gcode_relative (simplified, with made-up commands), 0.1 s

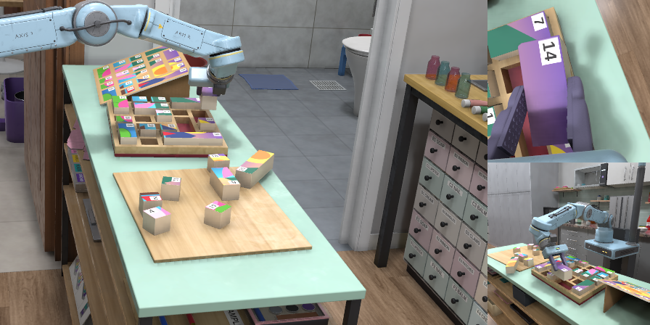R 724 378 105, -5 67 -74, 100 8 0, 38. Base. Camera 678 -1659 763, 6 92 -39, 99 -3 10

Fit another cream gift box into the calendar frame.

G91 G1 X-4.1 Y2.9 Z-7.0 A0.1 B-0.1 C1.6 S32.7
